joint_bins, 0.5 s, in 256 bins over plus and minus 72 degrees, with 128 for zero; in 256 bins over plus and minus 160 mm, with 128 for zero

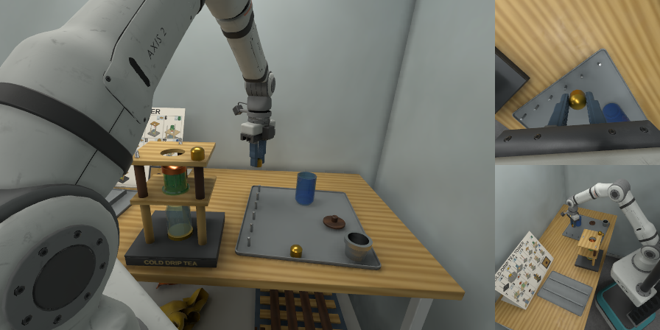R joints -22 41 86 0 52 -71, 623 232 146, 0 0 -100, 100 6 1, 27. Torso joints 496. Base. Camera 67 -223 414, 69 62 -37, 67 -74 2

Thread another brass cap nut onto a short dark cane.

122 110 145 129 130 75 0 128 128 128 128
